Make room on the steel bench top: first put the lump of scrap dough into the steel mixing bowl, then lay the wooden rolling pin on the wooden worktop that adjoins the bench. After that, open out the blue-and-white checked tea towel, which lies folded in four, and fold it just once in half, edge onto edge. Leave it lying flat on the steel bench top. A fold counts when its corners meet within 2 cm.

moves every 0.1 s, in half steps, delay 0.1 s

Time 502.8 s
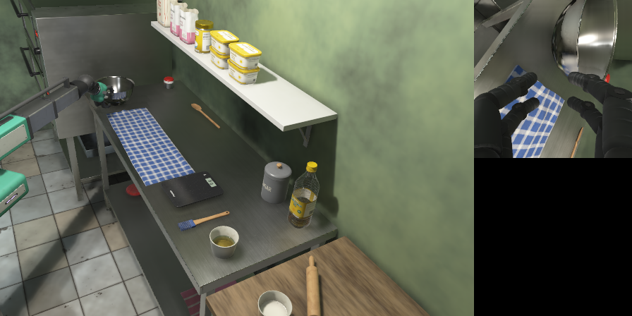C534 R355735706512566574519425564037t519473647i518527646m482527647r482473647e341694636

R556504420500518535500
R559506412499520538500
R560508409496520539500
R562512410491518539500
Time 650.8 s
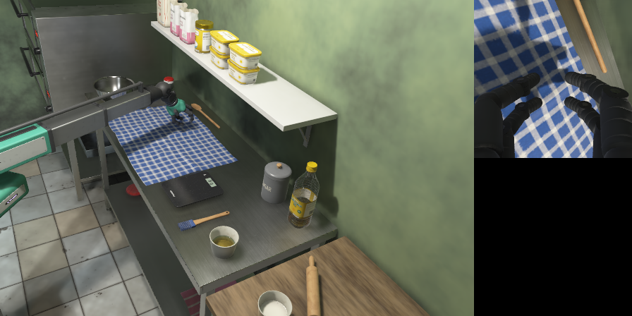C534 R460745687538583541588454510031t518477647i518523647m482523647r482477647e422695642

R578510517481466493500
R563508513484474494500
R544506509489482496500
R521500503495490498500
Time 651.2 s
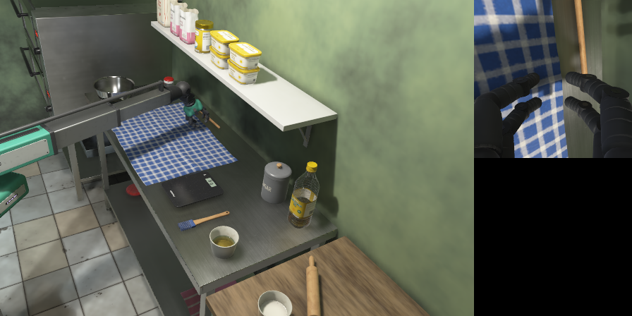C534 R478748691533587538580453538031t518476647i518524647m482523647r482476647e441695649

R506500499
hold
hold
R503510501499498512500
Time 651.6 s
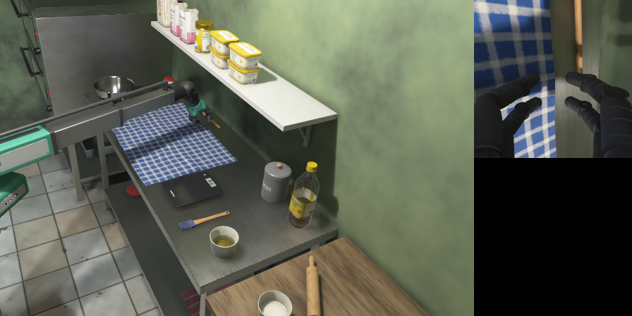C534 R480748691532587537578454542032t518476647i518524647m482523647r482476647e445694649

R504518500496496526500
R508518499495494533500
R505514498494494536500
R507512497491494537500
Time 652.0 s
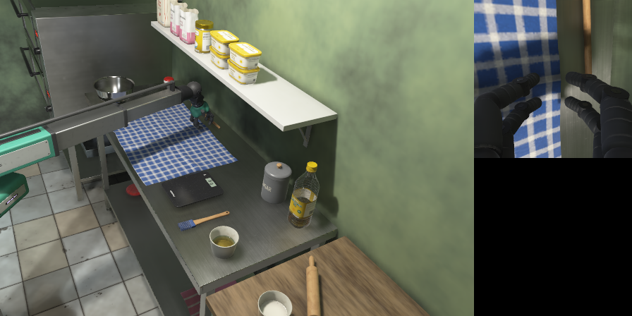C534 R481751691516592536583467546032t518476647i518524647m482523647r482476647e454695651

R509512496487494534500
R507506497487496530500
R505502498489496525500
R505500498493498514500
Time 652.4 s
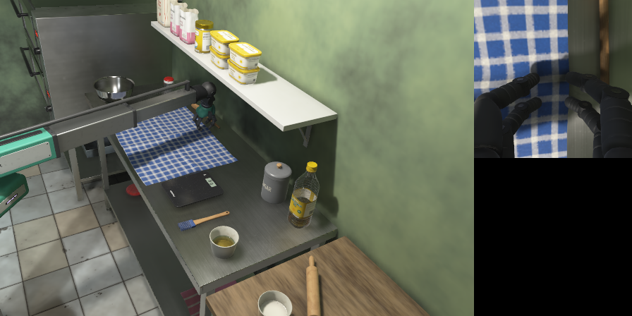C534 R481753690491596528586493550032t518476647i518524647m482523647r482476647e470695655

hold
hold
hold
hold
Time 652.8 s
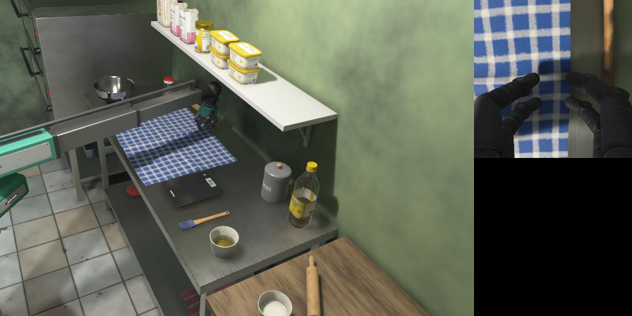C534 R482753690485596525586500551032t518476647i518524647m482523647r482476647e474695656

R500508500e498508501
R500518500e498518501
R501520502e498520501
R500512500e498510501
R500504500m500501500
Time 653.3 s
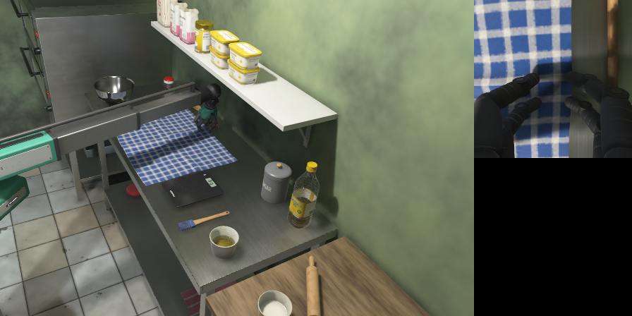C534 R482756690485596525586500551032t518476647i518524647m482523646r482476647e474697657

hold
Rr500499501
Rm500500501r500498501
Rt500503500i500496500m500498501r500502501
Rt500505500i500494500m500497501r500504501
Ri500494500m500496501
